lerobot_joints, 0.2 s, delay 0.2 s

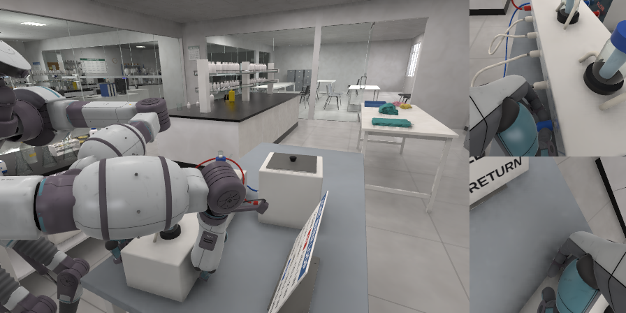R joints 119 35 -96 66 -72 94 -55, 838 -195 898, -18 71 -68, -27 -70 -66, 9, tips 24 37 133, 26 79 136, 8 54 92. L joints 122 1 -102 101 -110 96 17, 633 -225 885, 37 -39 -84, -11 -92 38, 1, tips 22 -42 132, 27 -72 134, 9 -55 79. Torso joints 397. Base. Camera 960 -722 1360, -9 94 -33, 100 9 -2
{"right_j1.pos": 118.7, "right_j2.pos": 35.5, "right_j3.pos": -95.8, "right_j4.pos": 65.7, "right_j5.pos": -72.3, "right_j6.pos": 94.5, "right_j7.pos": -55.0, "right_grip.pos": 8, "right_thumb_x.pos": 23.9, "right_thumb_y.pos": 36.8, "right_thumb_z.pos": 132.9, "right_index_x.pos": 26.1, "right_index_y.pos": 79.4, "right_index_z.pos": 135.6, "right_middle_x.pos": 8.0, "right_middle_y.pos": 53.7, "right_middle_z.pos": 92.1, "left_j1.pos": 121.7, "left_j2.pos": 1.0, "left_j3.pos": -102.3, "left_j4.pos": 101.2, "left_j5.pos": -109.5, "left_j6.pos": 95.7, "left_j7.pos": 16.7, "left_grip.pos": 1, "left_thumb_x.pos": 22.0, "left_thumb_y.pos": -42.2, "left_thumb_z.pos": 131.9, "left_index_x.pos": 27.0, "left_index_y.pos": -72.5, "left_index_z.pos": 134.3, "left_middle_x.pos": 9.1, "left_middle_y.pos": -55.3, "left_middle_z.pos": 79.2, "t1.pos": 396.7, "forward.pos": 0.0, "left.pos": 0.0, "turn_left.pos": 0.0}

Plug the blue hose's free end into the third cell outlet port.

{"right_j1.pos": 118.7, "right_j2.pos": 36.7, "right_j3.pos": -95.8, "right_j4.pos": 68.6, "right_j5.pos": -72.2, "right_j6.pos": 93.9, "right_j7.pos": -53.0, "right_grip.pos": 8, "right_thumb_x.pos": 23.9, "right_thumb_y.pos": 36.7, "right_thumb_z.pos": 132.9, "right_index_x.pos": 26.1, "right_index_y.pos": 79.3, "right_index_z.pos": 135.6, "right_middle_x.pos": 8.8, "right_middle_y.pos": 54.6, "right_middle_z.pos": 94.0, "left_j1.pos": 121.4, "left_j2.pos": -3.8, "left_j3.pos": -102.9, "left_j4.pos": 94.1, "left_j5.pos": -108.0, "left_j6.pos": 103.1, "left_j7.pos": 15.0, "left_grip.pos": 0, "left_thumb_x.pos": 27.5, "left_thumb_y.pos": -67.1, "left_thumb_z.pos": 119.0, "left_index_x.pos": 32.0, "left_index_y.pos": -49.0, "left_index_z.pos": 120.9, "left_middle_x.pos": 9.2, "left_middle_y.pos": -56.3, "left_middle_z.pos": 78.2, "t1.pos": 397.5, "forward.pos": 0.0, "left.pos": 0.0, "turn_left.pos": 0.0}
